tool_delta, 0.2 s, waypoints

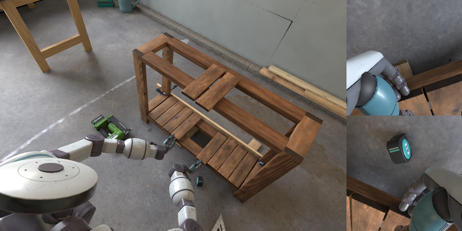R 282 1406 594, 80 0 59, -1 100 0, 30, tips 22 32 153, 30 83 155, 6 83 154. L 77 1407 810, 50 2 87, -8 -99 7, 31, tips 21 -32 153, 30 -83 155, 6 -83 155. Base. Camera 1585, 5 80 59, 100 -6 0

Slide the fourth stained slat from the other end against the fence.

R498500508500500500500t500500500i500500500m500500501 L499500504499501500505t500500500i500500500m500490504 B500500500
